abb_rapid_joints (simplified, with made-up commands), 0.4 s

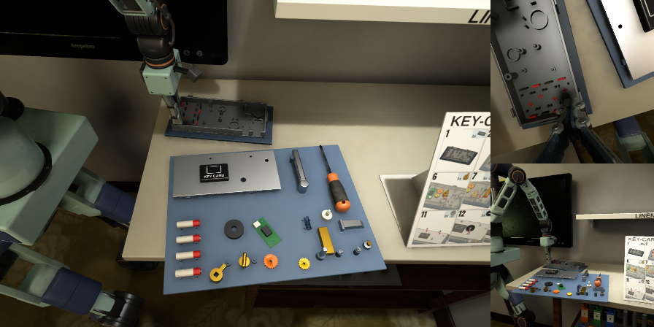R joints -14 29 46 131 -43 32 89, 247 298 48, 3 3 -100, 8 -100 -3, 0. Torso joints 308. Base. Camera 506 -229 613, -7 59 -81, 99 16 3
MoveAbsJ [-13.6,29.3,46.3,131.4,-43.4,31.9,88.8], v10, fine, tool0;
g_MoveTo 0.0;
Set_torso [307.7];
Set_base [0.0,0.0,0.0];

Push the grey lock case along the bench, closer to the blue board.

MoveAbsJ [-12.2,26.7,48.6,137.2,-41.2,30.3,88.0], v100, fine, tool0;
